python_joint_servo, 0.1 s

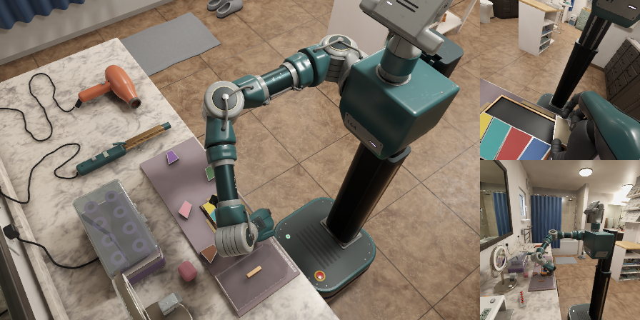R joints 90 9 -113 75 -57 99 68, 441 -10 38, 1 -31 -95, -100 -1 0, 23, tips 17 20 107, 17 72 108, 7 45 63, -10 43 56, -22 42 51. Torso joints 723. Base. Camera 743 355 1047, -33 -46 -82, -82 57 1
arm.servo_j([1.575, 0.149, -1.966, 1.313, -1.001, 1.729, 1.188])
arm.gripper.move(0.023)
arm.move_thumb(0.017, 0.020, 0.107)
arm.move_index(0.017, 0.072, 0.108)
arm.move_middle(0.007, 0.045, 0.063)
arm.move_ring(-0.010, 0.043, 0.056)
arm.move_little(-0.022, 0.042, 0.051)
torso.move(0.723)
base.move(0.000, 0.000, 0.000)

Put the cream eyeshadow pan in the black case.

arm.servo_j([1.562, 0.119, -1.979, 1.267, -0.993, 1.763, 1.186])
arm.gripper.move(0.008)
arm.move_thumb(0.017, 0.027, 0.105)
arm.move_index(0.017, 0.065, 0.105)
